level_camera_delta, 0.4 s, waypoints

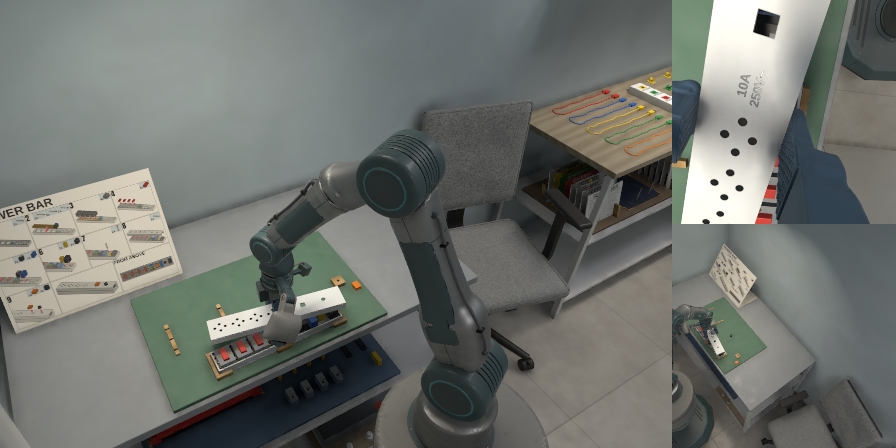R -116 971 808, 0 100 0, 35 0 -94, 57. Base. Camera 1862, 1 64 77, 100 -1 0

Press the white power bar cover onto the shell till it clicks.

R505525486500480500492 B500500500
